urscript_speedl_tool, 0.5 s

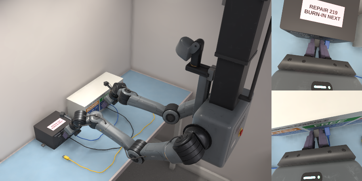R -159 1214 1612, -46 83 30, 55 0 84, 19. L -349 1213 1325, -46 83 30, 55 0 84, 19. Base. Camera 1274, 2 56 83, 100 -3 0

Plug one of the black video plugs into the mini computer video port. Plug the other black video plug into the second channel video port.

speedl(in_tool([-0.001, -0.001, 0.000, 0.00, 0.00, 0.00]), a=5) # right
rq_move(163) # right
speedl(in_tool([0.000, -0.001, 0.000, 0.01, 0.00, -0.01]), a=5) # left
rq_move(163) # left
set_base([-0.001, 0.000, 0.000])
